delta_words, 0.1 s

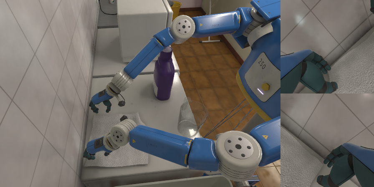R -191 702 507, -5 100 0, -100 -5 -2, 36, tips 15 21 124, 21 72 125, 4 72 125. L -169 701 286, -5 100 0, 99 5 10, 35, tips 15 -21 124, 21 -72 125, 4 -72 125. Base. Camera 763, 0 75 66, 100 0 0

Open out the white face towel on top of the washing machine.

R right 4 up 28 open 1t500500500i500500499m500500500 L right 5 up 27 away 1 open 1t500500500i500500500m500500500 B500500500
